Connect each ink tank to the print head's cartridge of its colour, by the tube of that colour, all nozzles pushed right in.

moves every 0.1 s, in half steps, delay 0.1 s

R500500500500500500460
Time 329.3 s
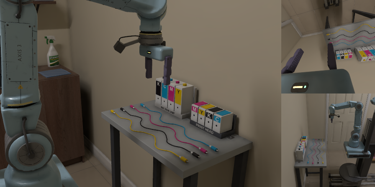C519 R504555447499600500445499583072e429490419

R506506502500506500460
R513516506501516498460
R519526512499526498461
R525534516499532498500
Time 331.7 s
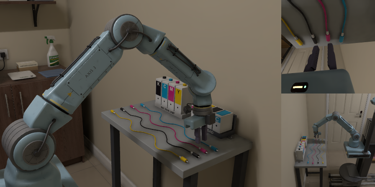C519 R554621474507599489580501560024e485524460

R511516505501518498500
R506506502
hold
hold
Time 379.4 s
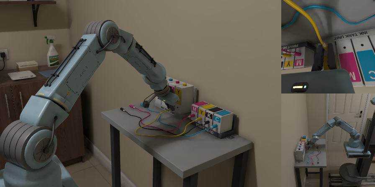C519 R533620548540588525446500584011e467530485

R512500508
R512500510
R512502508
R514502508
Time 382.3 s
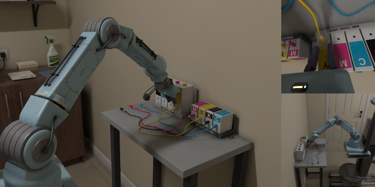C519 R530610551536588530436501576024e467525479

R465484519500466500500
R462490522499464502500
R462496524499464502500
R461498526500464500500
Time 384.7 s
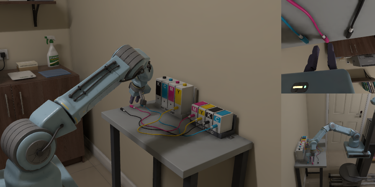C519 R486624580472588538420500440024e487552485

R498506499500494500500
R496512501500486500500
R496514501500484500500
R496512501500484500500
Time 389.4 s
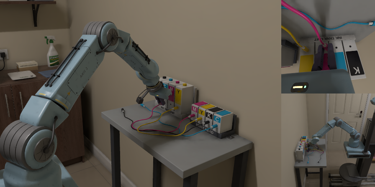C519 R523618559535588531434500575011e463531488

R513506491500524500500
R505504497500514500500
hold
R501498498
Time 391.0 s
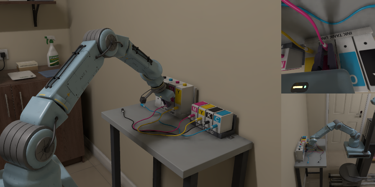C519 R529620560538589525446500584011e464537492

R523502513
hold
hold
R511502505
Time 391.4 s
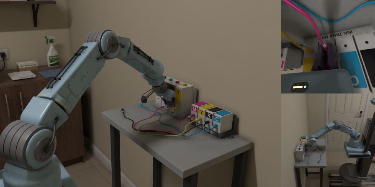C519 R530620561538589524446500584011e465538492

R506502502
R502502499
R501502498
hold
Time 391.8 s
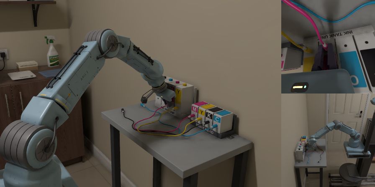C519 R530620561539588526446500584011e465537492

hold
R501502498500500500513
hold
hold
hold
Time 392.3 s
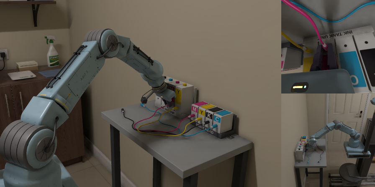C519 R530620561539588526445500584024e464537492

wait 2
R499498498
R498496499
R494486498
R491474495
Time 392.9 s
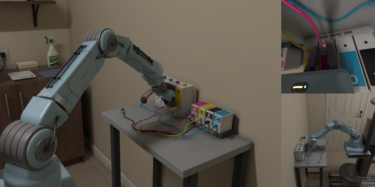C519 R530619561539588526446500584024e464536492

R485468496500496500517
R479468500500488500500
R474472505500480500500
R472478509500474500500
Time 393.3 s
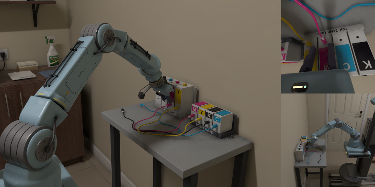C519 R525612561537588529439500579041e462530488

R469486514498468499500
R467490520500464500500
R467496521500464500500
R466500523500462500500
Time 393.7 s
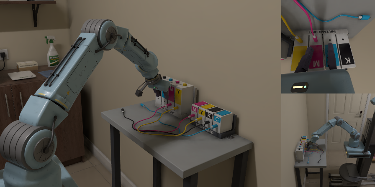C519 R519610564530588536423500563041e464528484

R465502525500462500500
R467506526500462500500
R465510527500462500500
R465514527500462500500
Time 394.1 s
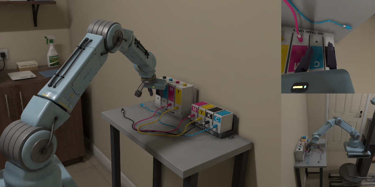C519 R511610570518588543408500538041e469529482

R467516528500464500500
R469518526500464500500
R469522526500462500500
R472524525499462502500
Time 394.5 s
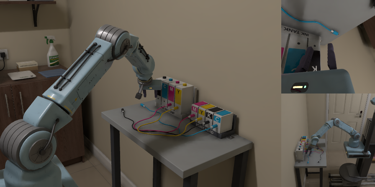C519 R503615576504588547400501506041e477536483

R472526523499464502500
R475526520500464500500
R478524517500464500500
R483524516500466500500
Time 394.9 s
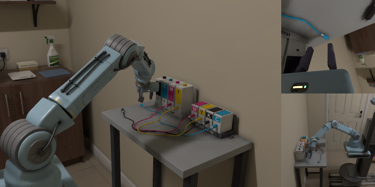C519 R498620581490589545402500478041e482544485

R486522513502472501500
R488518511500478500500
R494512507500486500500
R497506503500494500500
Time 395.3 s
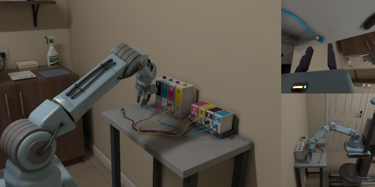C519 R495624583482588543408500462041e485551487

hold
hold
hold
R498504499500492500504
R496510499500486500500
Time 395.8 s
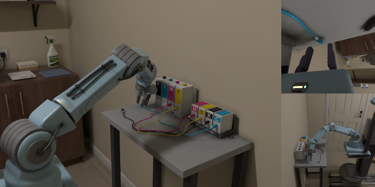C519 R495624583482588543408500460041e485552487

R494514498500484500500
R494514498500484500500
R497516497500490500500
R501522498500496500500
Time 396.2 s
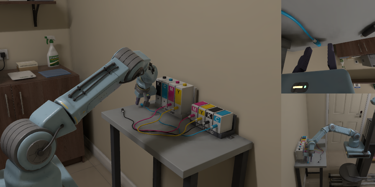C519 R494627583477588541414500450045e487555488

R500518500
R499512502
hold
hold
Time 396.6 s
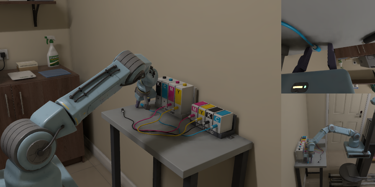C519 R494630583476588540414500449045e487557488

R500502500500500500485
hold
R501502498
hold
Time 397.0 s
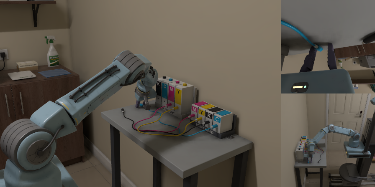C519 R494630583476588541414501449030e487557488

hold
R501502498499500502485
hold
hold
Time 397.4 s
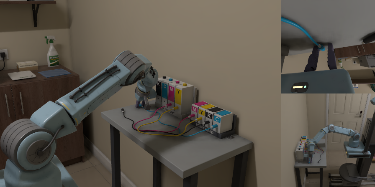C519 R494630583476588541414500449015e488557488

hold
R501502498498500499485
hold
hold
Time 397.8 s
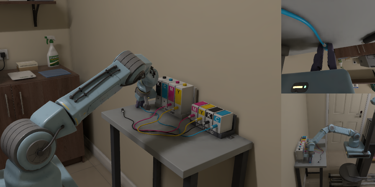C519 R494630583476588540414500449012e487557488

hold
hold
R500496500500500500500
R500490500
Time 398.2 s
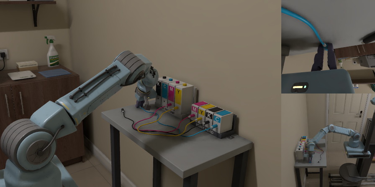C519 R494630582476588540414500449011e487557488

R503480497500508500500
R504472495500516500500
R507470492500524500500
R511474491500530500500
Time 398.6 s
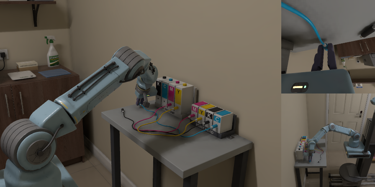C519 R495625581481588543409500459011e486551486

R514476489500534500500
R516476488501536498500
R520478487501538498500
R523478486500538500500
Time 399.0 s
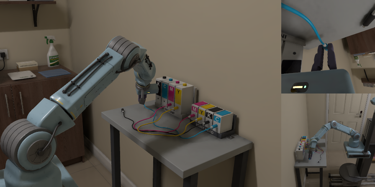C519 R499620579494588546401500486011e481541483

R522482488500536500500
R525484486500536500500
R525486486500536500500
R525488486500538500500
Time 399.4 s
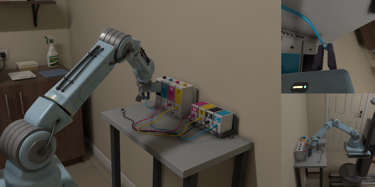C519 R504616576506588546401500514011e475535483

R523494486500538500500
R525496486500538500500
R525500486500538500500
R524502488500538500500
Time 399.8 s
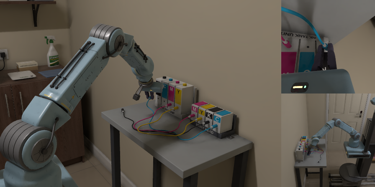C519 R509615573518588543408500539011e470533485

R522504488501536498500
R520506487501536498500
R520508489500536500500
R519508491500536500500
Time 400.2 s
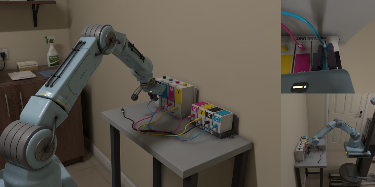C519 R514617570531588536425500566011e461533491

R515508492500534500500
R511508491500530500500
R510508493500524500500
R509506496500518500500
